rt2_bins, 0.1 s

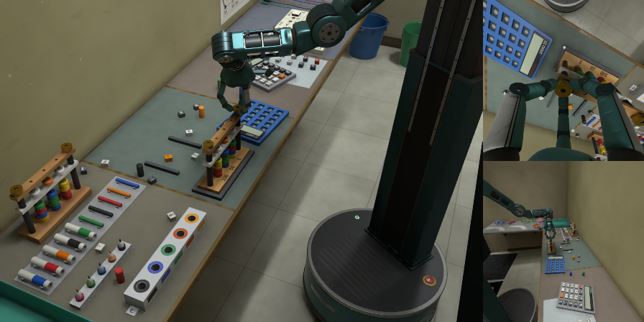R 456 -278 180, -1 -3 -100, 88 47 -3, 23, tips 0 -20 151, 17 10 151, -18 10 152. Base. Camera 1135 788 1008, -42 -65 -63, -84 54 0

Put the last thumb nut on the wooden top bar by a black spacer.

0 128 128 127 128 128 128 235 128 119 133 137 137 134 120 135 132 128 128 128
